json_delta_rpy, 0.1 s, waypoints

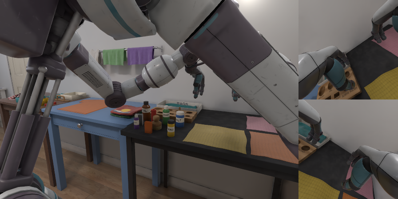R 740 -297 957, 4 0 -100, 99 10 4, 64, tips 21 16 153, 30 100 155, 6 100 155. L 717 -106 955, 3 -1 -100, -100 -5 -3, 64, tips 21 -16 153, 30 -100 155, 6 -100 155. Base. Camera -199 -388 1120, 81 55 -21, 56 -83 -1

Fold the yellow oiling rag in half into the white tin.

{"right": {"position": {"x": -36.9, "y": -16.4, "z": -7.9}, "rotation": {"roll": 0.0, "pitch": 0.0, "yaw": -0.8}, "thumb": {"thumb_x": 0.1, "thumb_y": -0.1, "thumb_z": 0.0}, "index": {"index_x": 0.0, "index_y": 0.6, "index_z": 0.0}, "middle": {"middle_x": 0.0, "middle_y": 0.8, "middle_z": 0.0}}, "left": {"position": {"x": -36.9, "y": -16.0, "z": -7.6}, "rotation": {"roll": 0.1, "pitch": 0.1, "yaw": 0.0}, "index": {"index_x": 0.0, "index_y": -0.1, "index_z": 0.0}}, "base": {"forward": -0.2, "left": 0.2, "turn_left": 0.0}}
